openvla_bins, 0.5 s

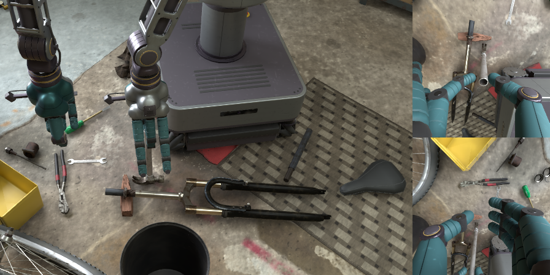R -455 -18 1419, -7 63 77, -21 -77 61, 36, tips 0 -34 232, 37 30 235, 0 31 235, -37 31 235. L -185 -11 1448, -6 64 76, -21 -76 62, 30, tips 0 32 232, 37 -149 219, 0 -27 235, -37 -149 219. Camera 1402, 7 -64 -76

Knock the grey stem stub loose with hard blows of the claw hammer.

128 128 128 128 128 128 46 128 128 128 128 128 128 128 128 128 128 128 128 125 128 127 128 128 128 26 128 124 128 128 119 120 128 132 128 128 124 124
